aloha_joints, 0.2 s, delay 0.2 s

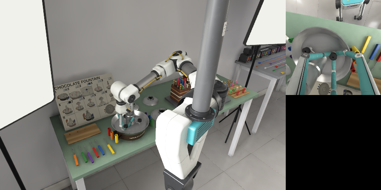R joints 92 42 -111 123 75 -82 28, 495 -160 89, 6 -16 -99, 56 82 -10, 21, tips 0 -17 198, 15 7 198, -14 10 199. Torso joints 400. Base. Camera -227 483 907, 57 -63 -52, -74 -67 1
[1.602, 0.726, -1.929, 2.141, 1.300, -1.426, 0.484, 0.12, 0.000, -0.017, 0.198, 0.015, 0.007, 0.198, -0.014, 0.010, 0.199, 0.400, 0.000, 0.000, 0.000]

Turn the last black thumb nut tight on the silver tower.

[1.598, 0.712, -1.912, 2.118, 1.336, -1.448, 0.814, 0.03, 0.000, -0.006, 0.195, -0.002, 0.002, 0.192, 0.002, -0.002, 0.193, 0.398, 0.000, 0.000, 0.000]
